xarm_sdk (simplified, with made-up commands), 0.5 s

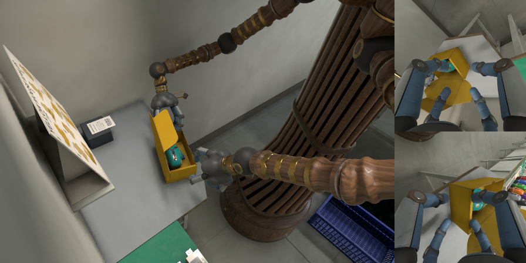R 656 -34 876, -14 67 -73, 59 65 48, 76, tips 0 -48 179, 47 0 179, 0 48 178, -47 0 179. L 549 283 984, 29 -46 -84, -42 73 -54, 75, tips 0 47 179, 48 0 179, 0 -48 179, -48 0 179. Base. Camera 699 798 1808, -14 -65 -75, -99 14 6
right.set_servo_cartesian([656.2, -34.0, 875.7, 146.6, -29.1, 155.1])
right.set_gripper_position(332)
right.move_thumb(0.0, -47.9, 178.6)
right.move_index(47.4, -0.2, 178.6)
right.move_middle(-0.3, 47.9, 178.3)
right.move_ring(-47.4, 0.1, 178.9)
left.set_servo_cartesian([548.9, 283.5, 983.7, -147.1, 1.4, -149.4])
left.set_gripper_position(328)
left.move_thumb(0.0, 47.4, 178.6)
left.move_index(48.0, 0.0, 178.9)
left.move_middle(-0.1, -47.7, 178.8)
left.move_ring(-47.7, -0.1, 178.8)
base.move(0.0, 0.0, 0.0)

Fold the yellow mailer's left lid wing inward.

right.set_servo_cartesian([655.5, -35.1, 868.9, 147.7, -28.4, 154.7])
right.set_gripper_position(266)
right.move_thumb(0.0, -48.2, 178.7)
right.move_index(42.2, -7.8, 177.5)
right.move_middle(-5.7, 42.2, 177.6)
right.move_ring(-47.5, 0.1, 178.8)
left.set_servo_cartesian([558.8, 310.3, 952.0, -152.3, -14.4, -135.8])
left.set_gripper_position(330)
left.move_thumb(0.0, 47.5, 178.6)
left.move_index(48.1, 0.0, 178.8)
left.move_middle(-0.1, -48.6, 178.8)
left.move_ring(-48.0, -0.2, 178.5)
base.move(0.1, 0.0, 0.0)
